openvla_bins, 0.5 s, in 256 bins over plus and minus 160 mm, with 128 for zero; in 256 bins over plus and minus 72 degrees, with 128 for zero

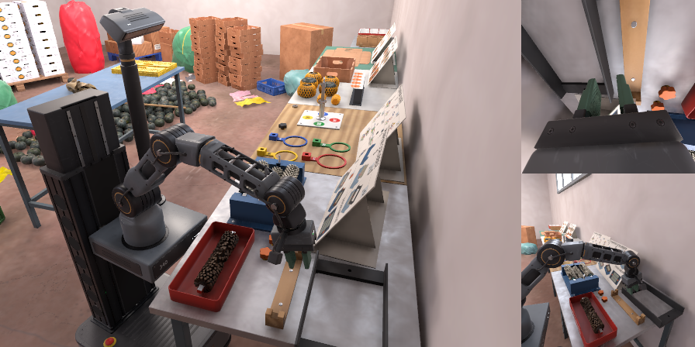R 97 214 909, 23 87 44, -93 6 35, 28. Base. Camera 757, -1 -86 -51

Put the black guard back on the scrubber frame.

143 165 123 133 121 141 76 128 128 128
